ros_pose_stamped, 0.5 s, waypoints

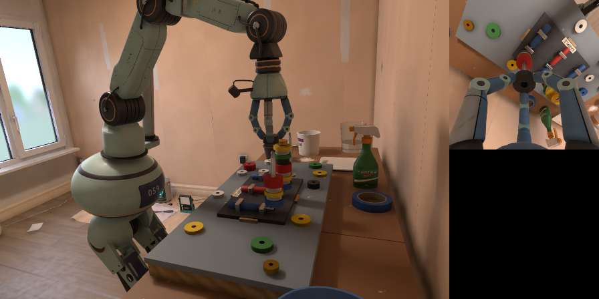R 530 -113 1039, 0 0 -100, -17 99 0, 34, tips 0 -24 146, 22 13 147, -21 12 147. Base. Camera 713 -818 1196, -39 88 -25, 92 38 -8
pose: {position: {x: 0.5298, y: -0.1130, z: 1.0386}, orientation: {x: 0.085, y: -0.996, z: -0.001, w: 0.000}}
gripper: {position: 0.0336}
thumb: {thumb_x: 0.0000, thumb_y: -0.0244, thumb_z: 0.1465}
index: {index_x: 0.0221, index_y: 0.0127, index_z: 0.1465}
middle: {middle_x: -0.0212, middle_y: 0.0124, middle_z: 0.1468}
base: {forward: 0.0000, left: 0.0000, turn_left: 0.000}

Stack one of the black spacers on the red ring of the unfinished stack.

pose: {position: {x: 0.5303, y: -0.1121, z: 1.0276}, orientation: {x: 0.090, y: -0.996, z: -0.006, w: 0.000}}
gripper: {position: 0.0192}
thumb: {thumb_x: 0.0000, thumb_y: -0.0187, thumb_z: 0.1442}
index: {index_x: 0.0151, index_y: 0.0077, index_z: 0.1435}
middle: {middle_x: -0.0132, middle_y: 0.0064, middle_z: 0.1428}
base: {forward: -0.0002, left: -0.0002, turn_left: 0.000}
